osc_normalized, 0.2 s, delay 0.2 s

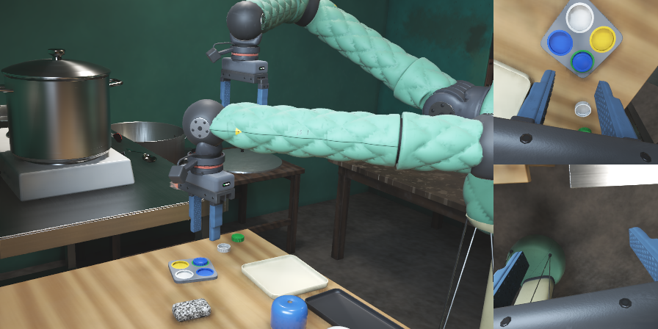R 620 -522 253, 0 0 -100, 0 -100 0, 110. L 890 -342 80, 0 0 -100, 0 -100 0, 44. Camera 1543 400 507, -69 -67 -29, -71 71 4

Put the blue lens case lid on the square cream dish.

[-0.003, 0.001, 0.002, 0.000, 0.000, -0.001, -1.00, 0.001, -0.005, -0.018, 0.000, 0.000, -0.001, 0.19]
